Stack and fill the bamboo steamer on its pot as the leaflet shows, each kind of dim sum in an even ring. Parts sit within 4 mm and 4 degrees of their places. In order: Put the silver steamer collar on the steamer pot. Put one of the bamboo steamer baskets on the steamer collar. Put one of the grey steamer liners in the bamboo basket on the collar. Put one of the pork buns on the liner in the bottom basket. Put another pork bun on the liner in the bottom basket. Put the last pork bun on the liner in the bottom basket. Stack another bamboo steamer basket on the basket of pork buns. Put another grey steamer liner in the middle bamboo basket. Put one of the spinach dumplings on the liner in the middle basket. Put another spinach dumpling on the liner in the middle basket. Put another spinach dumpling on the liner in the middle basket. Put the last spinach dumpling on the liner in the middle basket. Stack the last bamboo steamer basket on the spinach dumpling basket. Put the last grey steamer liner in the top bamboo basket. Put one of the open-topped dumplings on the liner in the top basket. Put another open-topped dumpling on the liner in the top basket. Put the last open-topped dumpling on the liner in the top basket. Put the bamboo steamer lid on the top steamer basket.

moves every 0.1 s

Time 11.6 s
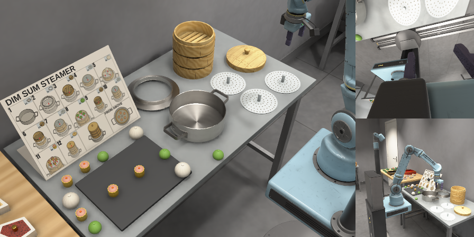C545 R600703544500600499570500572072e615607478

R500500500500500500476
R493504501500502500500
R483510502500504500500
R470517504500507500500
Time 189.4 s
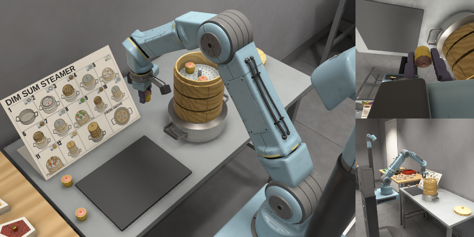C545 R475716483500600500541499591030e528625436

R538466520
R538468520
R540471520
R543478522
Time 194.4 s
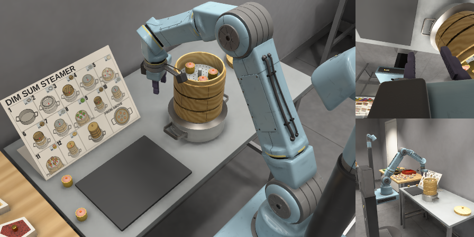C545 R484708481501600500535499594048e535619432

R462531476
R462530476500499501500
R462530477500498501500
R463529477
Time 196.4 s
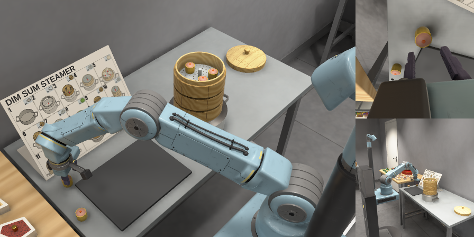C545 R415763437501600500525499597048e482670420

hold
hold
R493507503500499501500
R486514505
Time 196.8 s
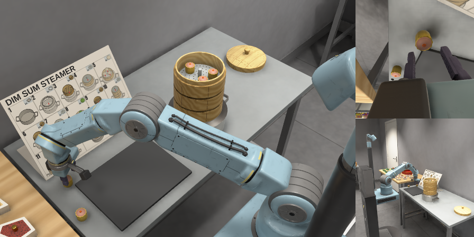C545 R414763438501600500524500597048e482672421

R488518504
R494517501
R498514501
R499510501500500500490
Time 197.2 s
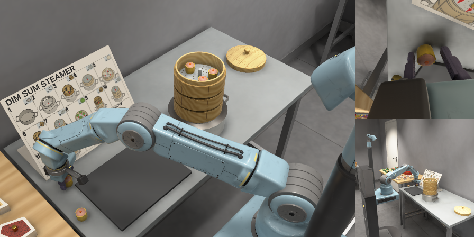C545 R411771439501600500524500597048e479681421

R500504502
R501502502
hold
hold
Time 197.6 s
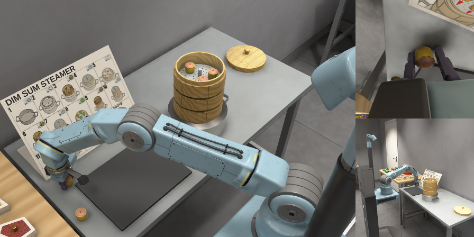C545 R411772439501600500524500597038e479682421

R500500500500500501495
hold
hold
hold
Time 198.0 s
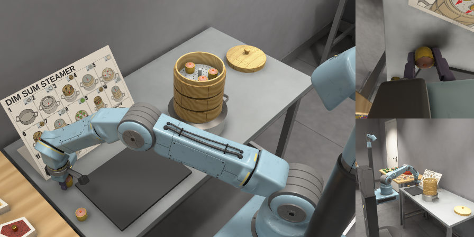C545 R411772439500600500524500597033e479681422

R500500500500500499496
hold
hold
hold
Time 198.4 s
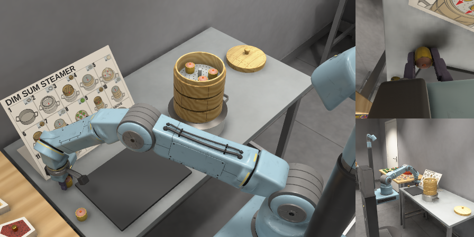C545 R411772439501600500524500597030e479682421

hold
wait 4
R500491500
R501481501
R508471506499499501500
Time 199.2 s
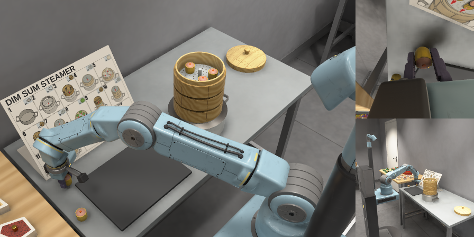C545 R411768439500600500524500597030e480679421

R517466511499496500500
R528467518500493500500
R535470523500491500500
R539471526500491500500
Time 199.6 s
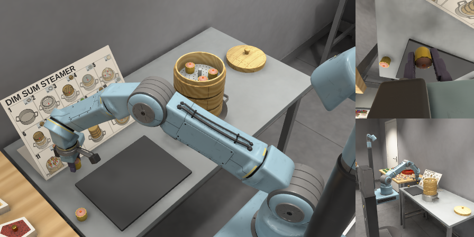C545 R422754447500600499515501599030e489661427

R538472525500491500500
R538471525500490500500
R539471526500490500500
R538472525500491499500
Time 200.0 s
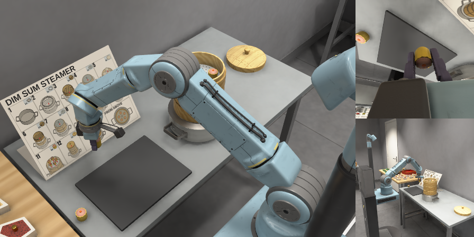C545 R437743457499600499502501600030e502646434

R538472525500491499500
R539471525500491500500
R538472525500491500500
R539472526500490500500
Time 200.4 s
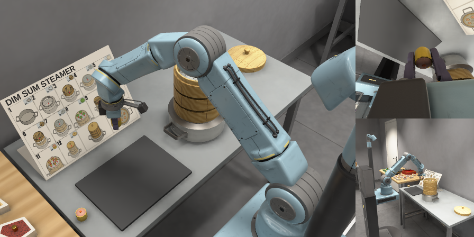C545 R456730470500600500487500599030e516635438

R539472525500490500500
R538471525500491500500
R539471526500491500500
R539473525500491499500
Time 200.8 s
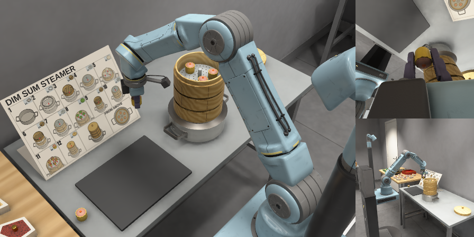C545 R472717481500600499472501596030e531627441

R539472525500491499500
R538471526500490500500
R538472526500490500500
R539472526500491500500
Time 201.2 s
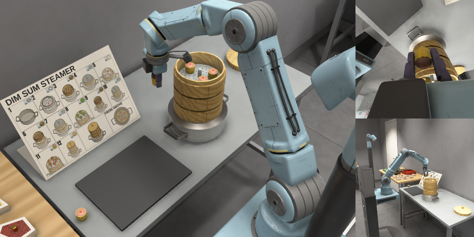C545 R489705492500600499459501591030e543621441

R539474525500491500500
R539483525500491500500
R536494523500491500500
R529504520500493500500
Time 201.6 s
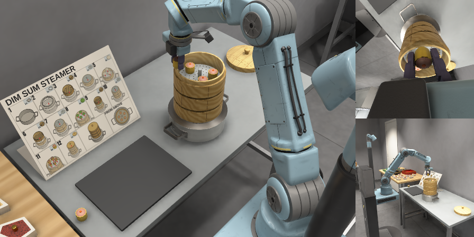C545 R505697503500600499447500584030e553619443

R524510515500495500500
R514509509500496499500
R507505505
hold
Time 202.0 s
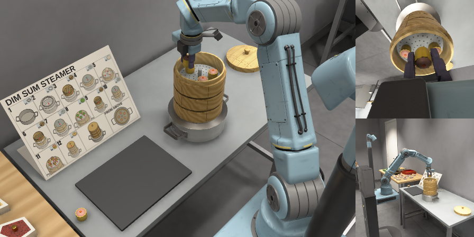C545 R512701508501600499441501581030e555621446

R502501501
hold
hold
hold
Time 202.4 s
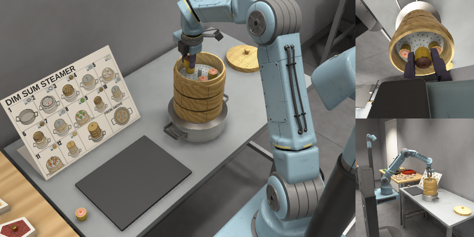C545 R513701508501600499442501581030e555621446

R501509498501500501500
R502519496
R502526497
R500527499
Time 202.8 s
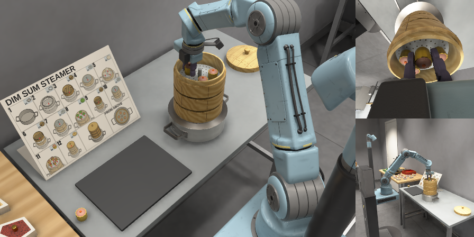C545 R513710507500600500442500581030e556622447

R500522500
R500516499
R500511500
R500508500
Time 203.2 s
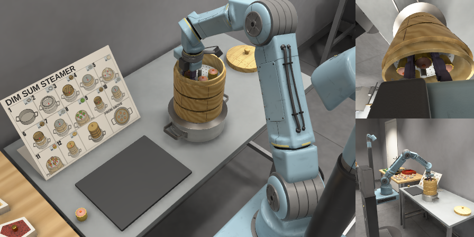C545 R513716507500600500442500581030e555624450

R500504500
R500501500500500500511
hold
hold
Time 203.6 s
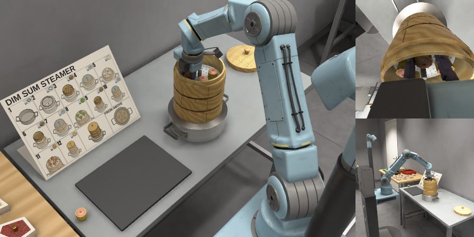C545 R513717507500600500442500581041e555625450

hold
hold
R501500498
R501497497
R501487498
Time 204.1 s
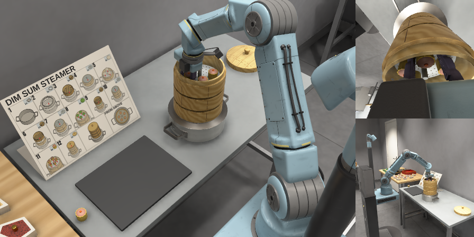C545 R514716506500600500442500581041e555624450

R500475500
R499461499
R497454496500500500507
R491458489500499499500
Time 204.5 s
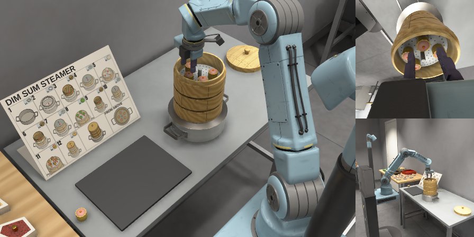C545 R513701505500600500442500581042e556619444

R483469480500498499500
R476485473
R473499468500499500500
R471515466500498500500
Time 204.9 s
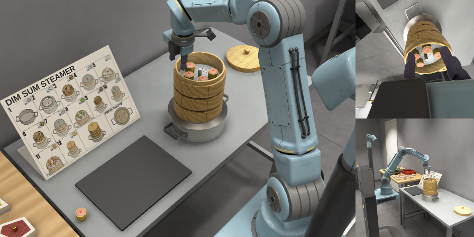C545 R504693494500600500440500580048e554615436

R471525466500498500500
R471529466499498500500
R470530464499498500500
R470529464500498501500
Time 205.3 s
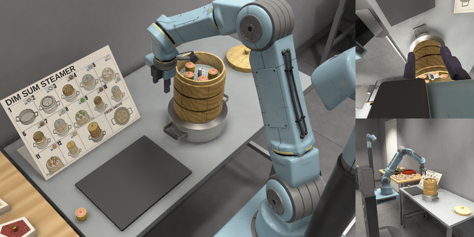C545 R492705479501600500437501578048e547616434

R470529465500498501500
R471529466500498500500
R471529465
R470528465500498500500
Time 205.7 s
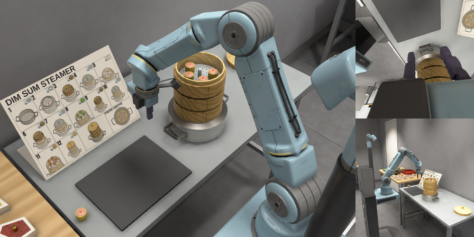C545 R479718463501600500435500576048e537619433

R471529465
R470530464500498500500
R471530464500498501500
R471530465500498501500e470518497
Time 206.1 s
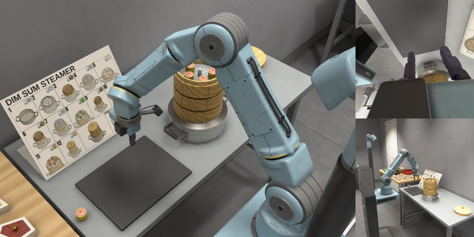C545 R466731448500600500433500574048e524625432

R471529465500498500500
R471528466500498500500
R471529465
R470530465500498500500
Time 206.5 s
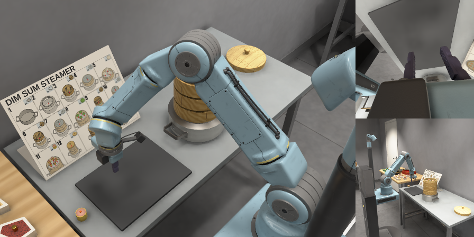C545 R454744433500600500431500573048e509634428

R471529465500498500500
R471529465500498500500
R472529466
R476524471500499501500
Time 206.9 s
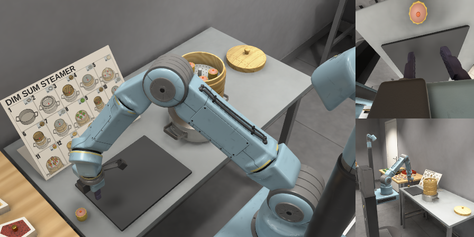C545 R443755419501600500429500570048e495645420

R483517480500499501500
R490510488
R495505494
R498501497
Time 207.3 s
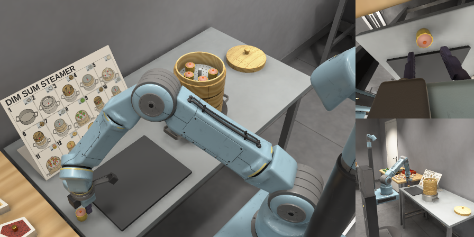C545 R436762411500600500428500570048e490651417

R499501499
hold
hold
hold
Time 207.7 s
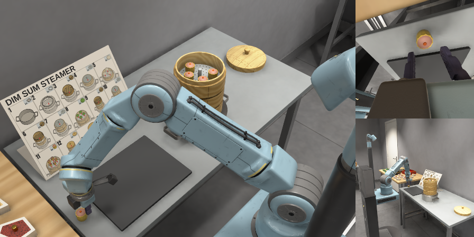C545 R436762411500600500428500570048e490651416

R495508497500499500500
R491516495
R492520495
R497518498
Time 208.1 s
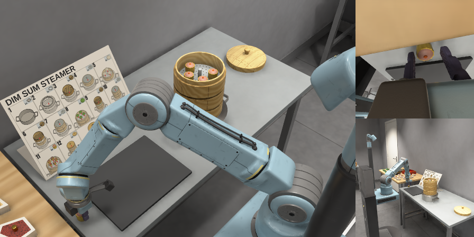C545 R433769409500600500428500569048e487656415

R499514500500500500500
R500510500499500499490
R499504501
R498501502
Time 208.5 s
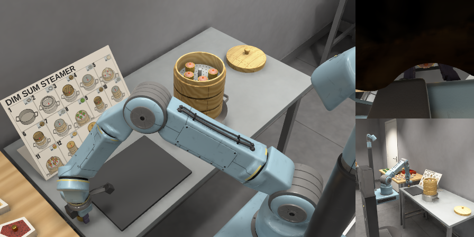C545 R433772409501600499428501569038e485660416

hold
hold
R500500500500500501496
hold
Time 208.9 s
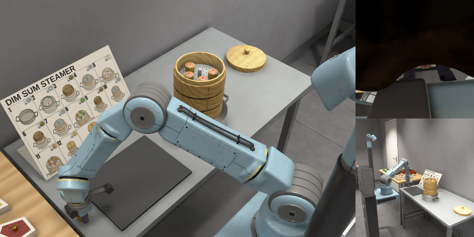C545 R432772410500600499428501569034e485660416

hold
hold
R500500500500500500497
hold
hold
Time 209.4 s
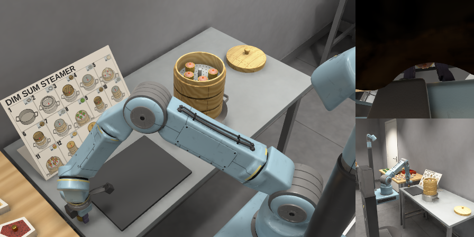C545 R432772410500600499428501569032e485660416

hold
hold
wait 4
R500491500501500499500
R501481502
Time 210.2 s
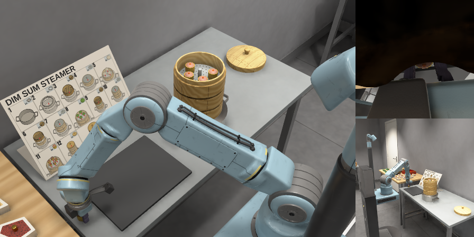C545 R433771410501600500428501569031e485659416

R506471508
R513467516
R521468525
R528471532
